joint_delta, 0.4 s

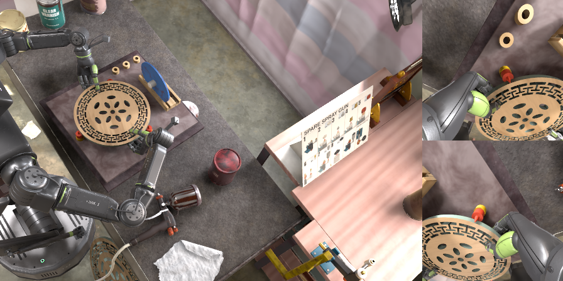R joints 62 45 -64 89 -80 83 -70, 468 -122 918, -28 89 -37, 11 -35 -93, 9, tips 14 30 124, 20 54 126, 4 54 125, -13 56 122, -28 60 109. L joints 47 43 -43 96 88 -92 118, 455 132 919, -19 -90 -39, -7 -38 92, 9, tips 15 -31 125, 22 -54 126, 3 -55 126, -13 -56 122, -29 -56 109. Torso joints 422. Base. Camera 39 -782 2452, 39 27 -88, 79 -59 17

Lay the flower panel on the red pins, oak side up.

R503499497502496503506521t501492500i501516500m500511500r501511500l500510500 L502499498501498498506521t500507500i500486500m500486500r500491499l500488500 B500500500
